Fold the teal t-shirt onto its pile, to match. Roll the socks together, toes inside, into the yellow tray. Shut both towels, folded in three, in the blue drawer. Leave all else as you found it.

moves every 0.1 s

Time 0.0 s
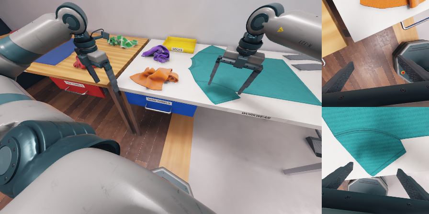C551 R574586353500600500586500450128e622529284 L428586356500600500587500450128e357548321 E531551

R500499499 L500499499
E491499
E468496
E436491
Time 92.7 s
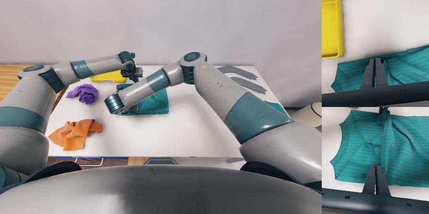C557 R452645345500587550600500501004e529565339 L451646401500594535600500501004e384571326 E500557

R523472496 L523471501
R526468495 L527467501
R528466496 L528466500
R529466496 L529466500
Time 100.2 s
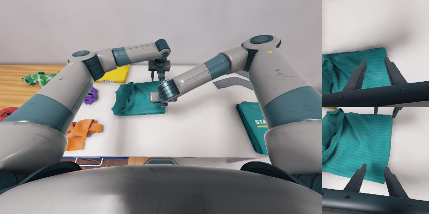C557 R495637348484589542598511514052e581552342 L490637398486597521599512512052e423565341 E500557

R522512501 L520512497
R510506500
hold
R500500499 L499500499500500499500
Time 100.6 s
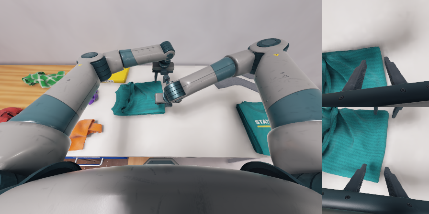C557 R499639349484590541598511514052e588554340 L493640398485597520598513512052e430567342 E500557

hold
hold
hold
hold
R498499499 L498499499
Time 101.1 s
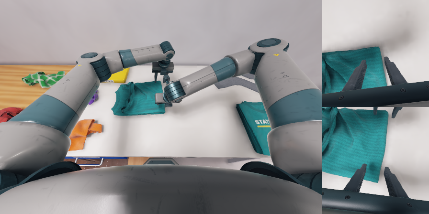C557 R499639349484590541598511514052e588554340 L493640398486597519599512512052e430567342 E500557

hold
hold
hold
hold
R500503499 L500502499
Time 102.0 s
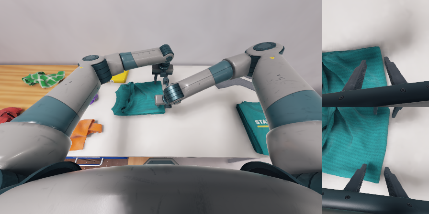C557 R499644349484590540598511514052e588557340 L493645398486597519599512512052e430570341 E500557

R499523499 L499522500
R499520499 L499519500
R499516499500499500500 L499515499
R499509499 L499509499
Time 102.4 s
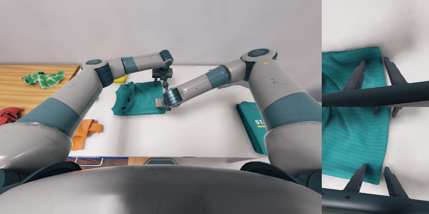C557 R498651349484590540598511515052e587562339 L493651398486597519599512512052e430574340 E500557

hold
hold
R500500499
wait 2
R500500499 L500500499
R500501499 L500502499
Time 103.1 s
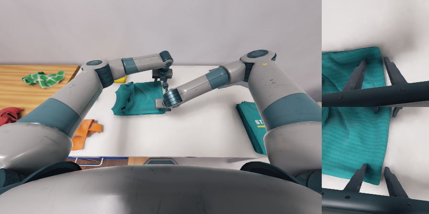C557 R498651349483590540598511515052e587563339 L493652398486597519599512512052e431574340 E500557

R500503499 L500504499
R499503499 L499505499
R499504499 L499505499
R499504499 L499505499
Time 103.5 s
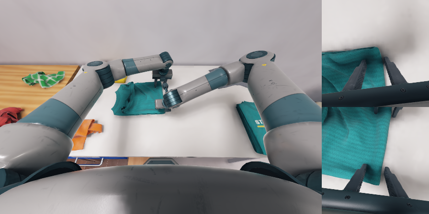C557 R498653349483590540598511515052e587564339 L493654398486597519599512512052e431575340 E500557

R500504499 L500505498
R500504499 L500505498
R500504499 L499505499
hold
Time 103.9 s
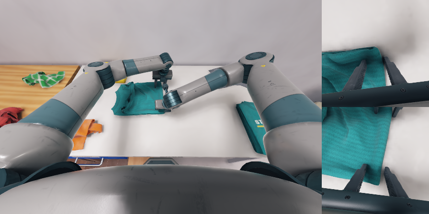C557 R498654349483590540598512515052e587565339 L493654399486597520599512512052e431576340 E500557

R499503499500500500495 L499504499499500500495
R498502499 L498504498
R498503499500500499495 L497504498500500500492
R497503499 L496503498
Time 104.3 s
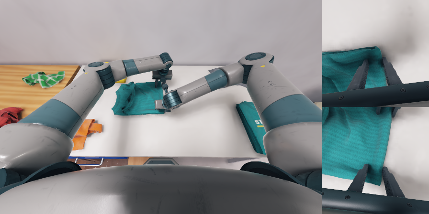C557 R498654349482590541598512515043e587565339 L492654399485597519598512512040e431576340 E500557

R497503499499500499492 L496503499500500500496
R497503499 L495503499
R497503499499500499496 L495504499500500499494
R497503499 L495504499
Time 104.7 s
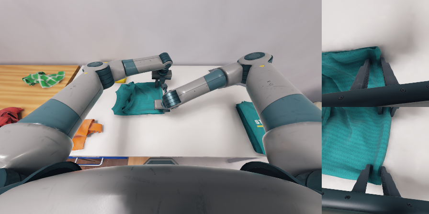C557 R497654349483590540598512515031e586565340 L491654399485597520598513512030e430576340 E500557

R497503499500500499494 L495504499500500499495
R496503499 L494504499
R496504499500500499495 L495504499500500500494
R496503499 L494503499
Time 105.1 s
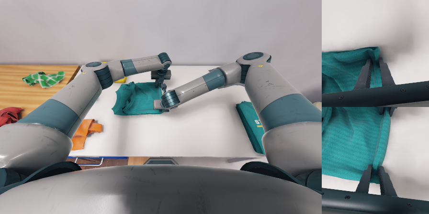C557 R496653349483590540598512515022e585565340 L490654399486597520599512512021e429576340 E500557

R496503499500500499494 L495504499500500500494
R496503499 L494504499
R496503499500500499494 L495504499500500500494
R496503499 L494504499
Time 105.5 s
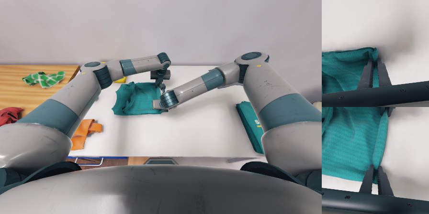C557 R495653349483590541598512515013e583566341 L489654398485597520599512512012e428576340 E500557

R496503498499500500494 L494504499500500500494
R495503498499500500494 L494504499499500500494
L494504499
R496503498
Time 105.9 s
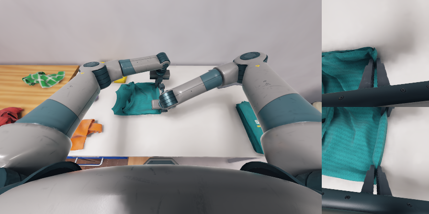C557 R494653349483590541598512515008e582566341 L488654398485597519599512512008e427576340 E500557

hold
R498503498 L497503499
hold
L497503499
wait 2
R498501498 L497502499
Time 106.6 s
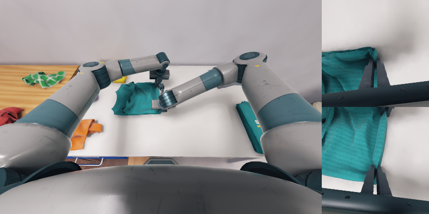C557 R493653349483590541598512515008e582566341 L488654398485597519599512512008e427576340 E500557

R498496498e499495500 L497496499e500496499
R498487498e499486500 L497488499e500487499
R499477498e499477500 L498477499e500478499
R499468498e500470500 L499468499e500472500
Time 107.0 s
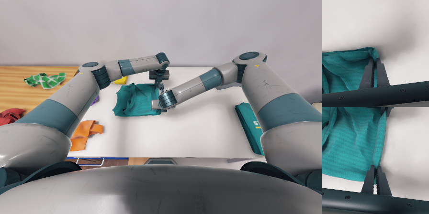C557 R493653348484590540598511515008e582567340 L487654397485597519599513512008e426577339 E500557

R500466498e500469501 L500465499e500471500
R500471498e500473500 L500470499e501474500
R500474499e500476500 L500474499e502476500
R500477499e500478500 L500477499e502477499
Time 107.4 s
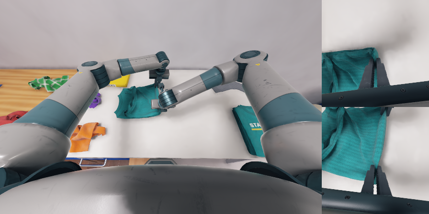C557 R493652348483590540598511515008e582565340 L487653398485597519599512512008e426576339 E500557

R500475499e500476500 L500475499e502477500
R500477499e500478500 L500476499e502478500
R500478499e500480500 L500478499e502480499
R500478499e500480499 L500479499e502480499
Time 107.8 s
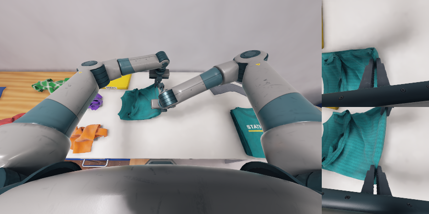C557 R493652348483590540598511515008e582565340 L487652397485597519599512512008e426576339 E500557

R500478499e500479499 L500479499e502479499
R500481499e499480499 L500481499e503480499
Re499487499 Le503486499
hold
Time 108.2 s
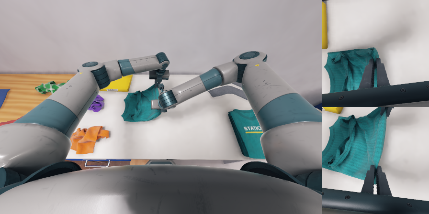C557 R493653348484590540598511515008e582566340 L487654398486597519599512512008e426576339 E500557

hold
hold
hold
hold
hold
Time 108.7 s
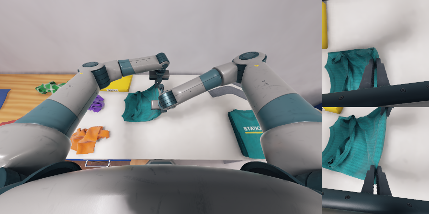C557 R493654348483590540598511515008e582566340 L487655397486597519599512512008e426576339 E500557

R501491499500500499500 L500490499501499499500
R502481499500500498500 L500481499500499497500
R503468499500499496500 L501467499500498496500
R505458499500498495500 L501457498499497494500
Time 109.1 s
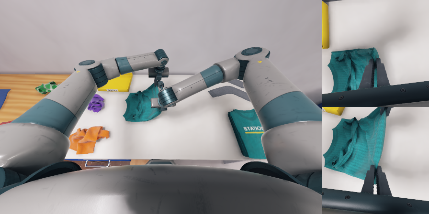C557 R494647348486590540598509515008e581562341 L488648397488597519599509513008e424574339 E500557

R507452499500498494500 L502451498500496493500
R509449499500498493500 L502448498499496493500
R510449500500498493500 L502449499499496493500e490477503
R510449500500497492500 L502448499500495492500e489476503
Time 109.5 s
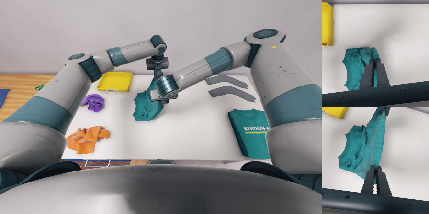C557 R497631348491591540598502518008e581548342 L488632397495598518598502518008e420568340 E500557

R511448502501495491500 L500447499501492491500
R513447503501492489500 L497446499501490489500
R515446505501491489500 L494445499501488488500
R516446506501490488500 L491446500501487488500
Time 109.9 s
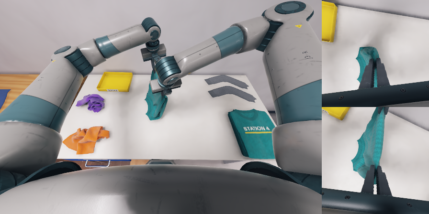C557 R501614350498591541596491526007e581532341 L487615397505598519595489528008e413561340 E500557

R517448508502490488500 L490448500502487488500
R517452509502490488500 L490452500502487488500e477487495
R516457510502490489500 L490457499502487488500e476487494
R515462511503490489500 L491462499503487489500e479492494
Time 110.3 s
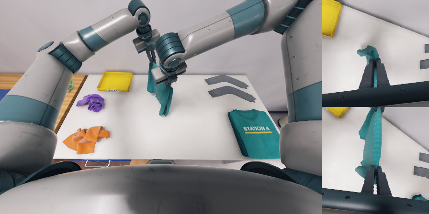C557 R506599354505590543590478537007e584518338 L484600398515596523588476542008e405556338 E500557

R515467512504489490500 L491467499504486489500e480494494
R514470512505488491500 L492470498505485490500
R513471513506488491500 L492471498505485491500
R513472513506487492500 L492472497505485491500
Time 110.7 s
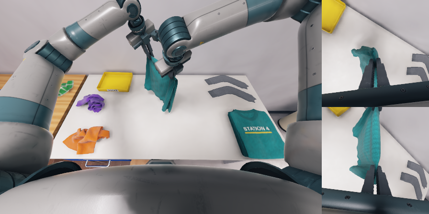C557 R511590358508587548582467547007e587510334 L481590398521593531577465554008e398554336 E500557

R512473514506487492500e512482489 L492474496506485491500
R512476514506487492500 L491476496506484491500
R511478515506488491500 L492478495506484491500
R511480515506488491500 L491480494505485491500
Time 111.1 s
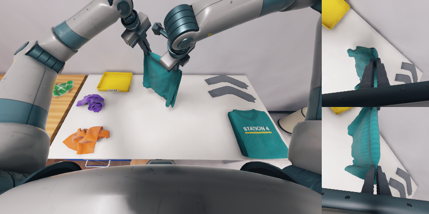C557 R514582363508583555571456555007e590504331 L479583397524588541562454563008e392554334 E500557

R511483516506488492500 L491483494505485491500
R511486516506487492500 L492486494505485491500
R509490514505489493500 L493491494505487492500
R507494511504491495500 L495493495504490494500
